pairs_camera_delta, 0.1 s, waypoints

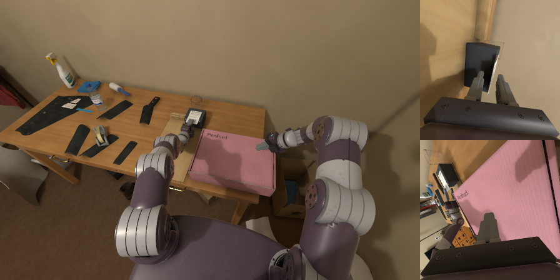R 244 36 854, -58 24 78, 67 69 29, 0. L -118 -105 1093, 24 -64 73, 4 -75 -66, 30. Base. Head 14 52. Camera 873, 0 -62 -78

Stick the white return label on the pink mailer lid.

R: position x=-1 y=+0 z=+0 rotation rx=+0.0 ry=+0.2 rz=+0.2 | L: position x=+1 y=+1 z=+0 rotation rx=-0.2 ry=+0.0 rz=+0.6 grip=-30 | base forward=+0 left=+0 turn_left=+0.0 | head pan=-0.4 tilt=+0.3
